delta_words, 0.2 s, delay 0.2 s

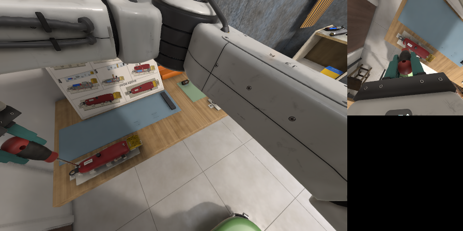R -304 237 85, -4 100 1, 28 0 96, 31. Base. Head -28 54. Camera 1303, 0 81 58, 100 0 0

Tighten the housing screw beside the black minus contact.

R left 2 down 5 near 2 cw 35 close 10 B500500500
